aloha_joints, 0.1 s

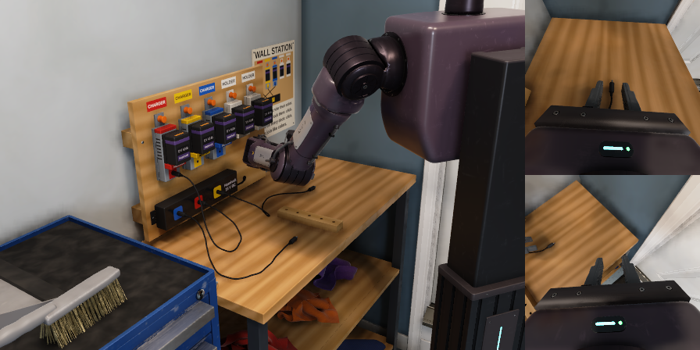R joints -9 2 -8 127 22 -77 -14, 489 -199 220, 65 -1 -76, 0 -100 1, 34. L joints 28 15 -12 54 -57 -16 3, 621 114 71, 44 -69 -58, -85 -53 0, 34. Torso joints 825. Base. Camera -868 721 719, 89 -27 -37, -30 -95 -3
[0.492, 0.263, -0.203, 0.948, -0.997, -0.272, 0.050, 0.31, -0.161, 0.032, -0.138, 2.212, 0.380, -1.346, -0.250, 0.31, 0.825, 0.000, 0.000, 0.000]

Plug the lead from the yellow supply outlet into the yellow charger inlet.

[0.525, 0.235, -0.231, 0.835, -0.947, -0.231, -0.015, 0.31, -0.160, 0.030, -0.137, 2.211, 0.379, -1.347, -0.251, 0.31, 0.825, 0.000, 0.000, 0.000]
